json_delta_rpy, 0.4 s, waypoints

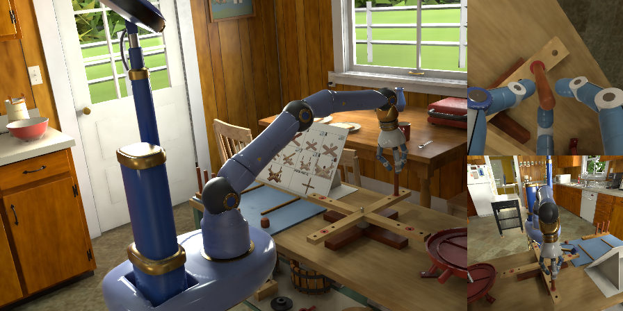R 709 -106 977, 17 -3 -99, 35 -93 9, 24, tips 0 -20 146, 18 10 147, -17 10 147. Base. Camera -651 -1132 1617, 53 79 -31, 80 -59 -11

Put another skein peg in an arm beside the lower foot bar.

{"arm": {"position": {"x": -18.0, "y": 12.2, "z": 46.0}, "rotation": {"roll": 0.2, "pitch": 0.6, "yaw": 1.0}, "grip": 0.23, "thumb": {"thumb_x": 0.0, "thumb_y": -3.8, "thumb_z": 0.0}, "index": {"index_x": 3.0, "index_y": 2.0, "index_z": 0.0}, "middle": {"middle_x": -4.0, "middle_y": 2.0, "middle_z": 0.0}}, "base": {"forward": 0.1, "left": -0.1, "turn_left": 0.0}}
